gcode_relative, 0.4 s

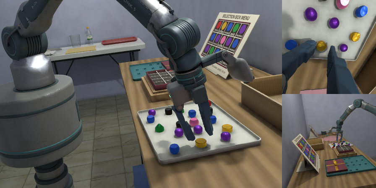R 379 -608 47, 22 -8 -97, 92 -31 23, 34. Base. Camera -7 -1086 376, 39 86 -33, 89 -44 -11

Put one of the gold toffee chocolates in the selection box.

G91 G1 X-1.4 Y0.3 Z-20.3
